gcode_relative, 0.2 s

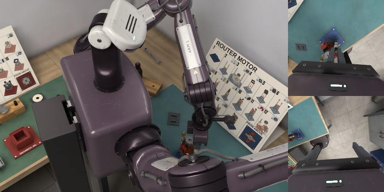R 368 -492 458, 0 0 -100, 0 -100 0, 110. L 342 -44 181, 0 0 -100, -49 -87 0, 9. Base. Camera -113 -636 1269, 25 61 -75, 92 -39 0

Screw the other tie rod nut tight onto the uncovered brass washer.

T2 G91 G1 X0.0 Y0.0 Z0.0 A-0.1 B0.0 C-24.9 S0.0
